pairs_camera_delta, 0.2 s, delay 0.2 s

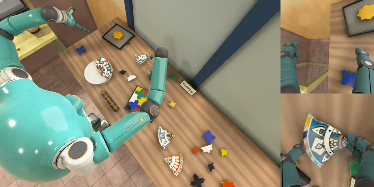R 115 -130 889, 3 32 95, 80 -58 18, 89, tips 0 -54 146, 12 52 146, -12 52 146. L -401 -480 858, 24 -33 91, 61 78 13, 126, tips 0 75 145, 12 -74 147, -12 -74 147. Base. Camera 1636, -3 -33 -94

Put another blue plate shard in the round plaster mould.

R: position x=+0 y=-1 z=-2 rotation rx=-4.4 ry=-5.8 rz=+2.1 grip=-15 thumb thumb_x=+0 thumb_y=+4 thumb_z=+0 index index_x=+0 index_y=-6 index_z=+1 middle middle_x=+0 middle_y=-7 middle_z=+1 | L: position x=+1 y=+0 z=+0 | base forward=+0 left=+0 turn_left=+0.0
